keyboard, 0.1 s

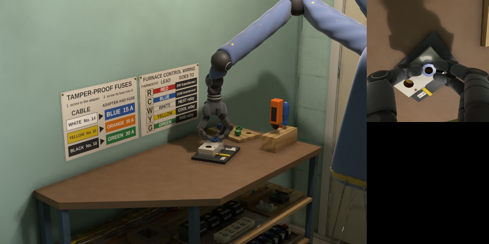R 126 753 2215, 0 100 0, 94 0 35, 21, tips 0 -22 158, 15 21 160, -15 23 160. Camera 808, 0 29 96, 100 1 0

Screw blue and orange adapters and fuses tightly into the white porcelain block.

> f1 w1 e11 x15
